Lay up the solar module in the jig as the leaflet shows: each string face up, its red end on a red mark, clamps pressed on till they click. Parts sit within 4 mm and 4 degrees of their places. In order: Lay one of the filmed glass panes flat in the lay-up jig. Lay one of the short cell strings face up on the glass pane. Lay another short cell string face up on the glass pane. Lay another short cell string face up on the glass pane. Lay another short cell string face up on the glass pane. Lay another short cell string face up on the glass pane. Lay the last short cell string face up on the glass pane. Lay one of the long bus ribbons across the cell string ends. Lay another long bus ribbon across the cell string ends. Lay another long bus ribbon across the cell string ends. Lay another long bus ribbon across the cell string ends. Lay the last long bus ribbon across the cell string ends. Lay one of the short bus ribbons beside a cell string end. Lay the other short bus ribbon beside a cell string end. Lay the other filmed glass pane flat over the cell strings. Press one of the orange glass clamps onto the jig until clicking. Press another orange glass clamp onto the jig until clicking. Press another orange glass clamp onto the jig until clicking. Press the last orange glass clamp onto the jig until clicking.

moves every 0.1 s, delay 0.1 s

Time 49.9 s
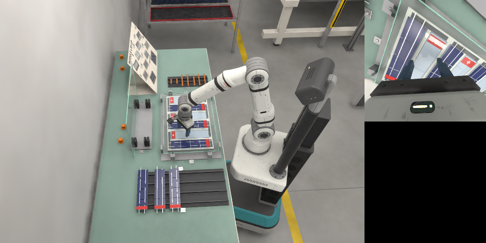C552 R498814469497600501433497574060e574701469

R493500443499481499500
R493500444500481499500
R492500443500481499500
R492501443500481499500
R492501444500481499500
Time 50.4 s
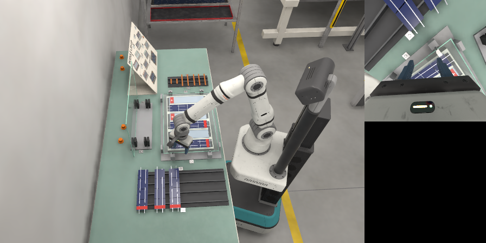C552 R494814440498600500412498547060e568704459

R493500444500480500500
R493501444500480500500
R493503444499481500500
R493508448499482499500
R494513454500483499500
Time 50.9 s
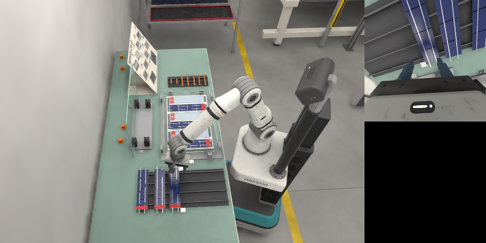C552 R490815410499600501401499513060e560710446

R495515465500487500500
R497512478499491500500
R499506490
R499502497
R500501500500500500500
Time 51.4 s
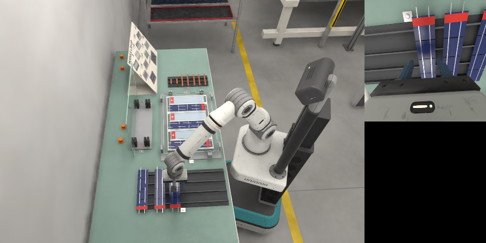C552 R488821397500600500400500496060e556714439

hold
hold
R499503500
R498508501
R498514502
R498516502
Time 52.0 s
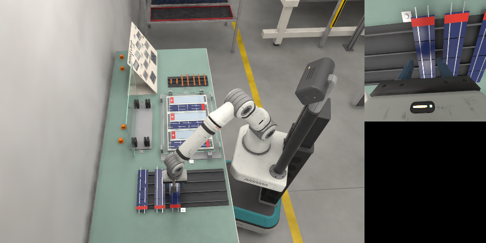C552 R487823397500600500400500496060e554715438

R498512502
R499507501
R500503500
R500501500
hold
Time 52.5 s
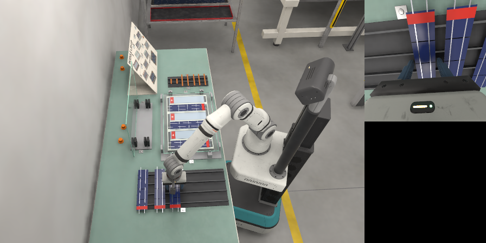C552 R487828398500600500400500496060e552717438

R500500500500499500488
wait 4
R500500500500500500496
hold
hold
R500494501500501500500
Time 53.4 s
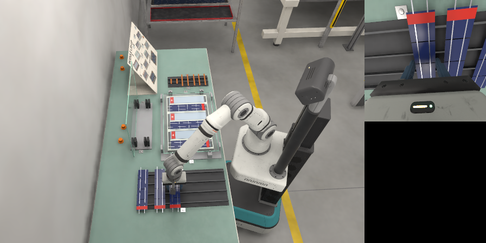C552 R487828398500600500400500495051e552717437

R501488502500503500500
R502479506500507500500
R503473511500511500500
R504473518500515500500
R506479524500518499500
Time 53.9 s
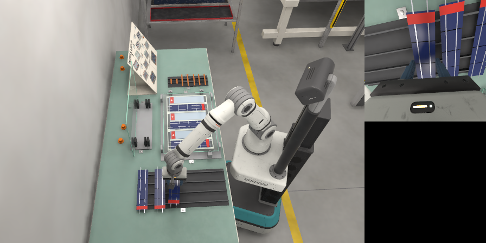C552 R488817403499600500401499510051e557712442

R507489529500519499500
R508496533501519500500
R509499535501519500500
R509499536500519500500
R509500536500519500500
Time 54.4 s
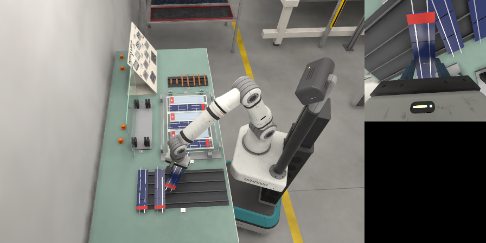C552 R492814420500600500410500544051e564706452

R509500536500519499500
R509500536501519499500
R509500537501519500500
R509500536501519500500
R509500536500520500500
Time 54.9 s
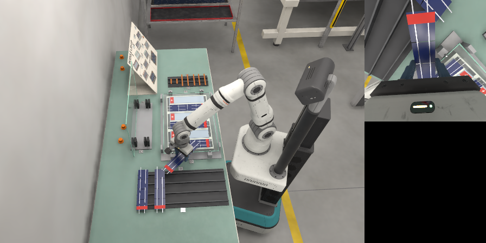C552 R497815439500600500431500572051e570703460

R509501536500520500500
R509500536500519500500
R509500536501519500500
R509500536501519500500
R509500536501519500500
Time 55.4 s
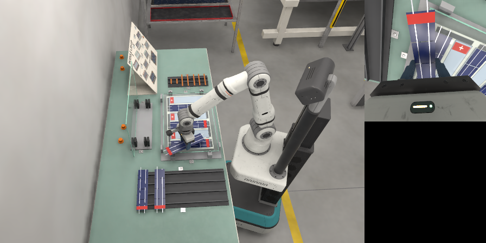C552 R502815458500600500461500592051e576700466

R509500536500519500500
R508500535500519500500
R508501533500517499500
R506500525501513499500
R504500517501509500500
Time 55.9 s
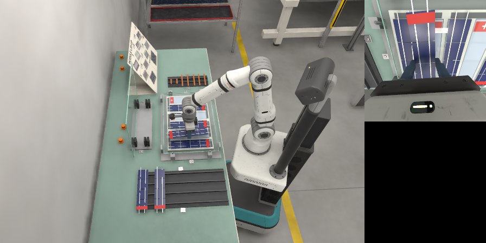C552 R507815475501600500491500600051e579699471

R502500508
hold
hold
hold
R501503500500500502500
